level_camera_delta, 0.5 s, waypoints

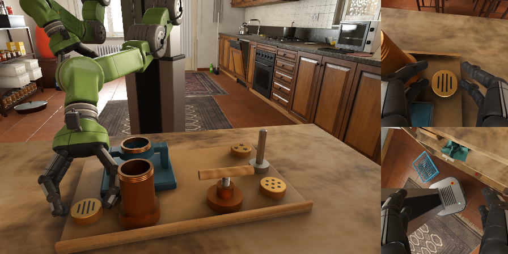R -363 172 858, 46 88 -5, -69 33 -64, 126, tips 18 -74 147, 18 74 147, -18 74 147, -18 -74 147. L -180 287 338, 18 72 -67, -97 0 -25, 58, tips 18 37 147, 18 -37 146, -18 -37 146, -18 37 146. Base. Camera 328, 0 39 92, 100 0 0

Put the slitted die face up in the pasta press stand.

R500500500500501500500 L500500502500502500499t500500500i500500500m500512501r500488501 B500500500
